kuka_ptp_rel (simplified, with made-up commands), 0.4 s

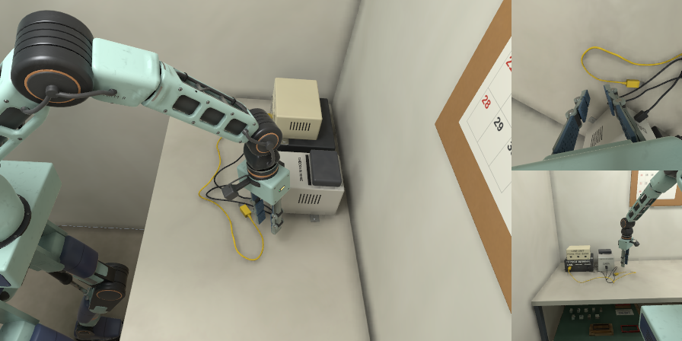R joints 5 39 20 93 -23 43 -24, 599 78 930, 15 -3 -99, -75 65 -13, 36. Torso joints 370. Base. Camera 515 -447 1720, 5 65 -76, 100 0 7

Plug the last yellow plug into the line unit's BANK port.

PTP_REL {A1 2.62, A2 2.35, A3 0.65, A4 -5.12, A5 8.75, A6 5.83, A7 6.10}
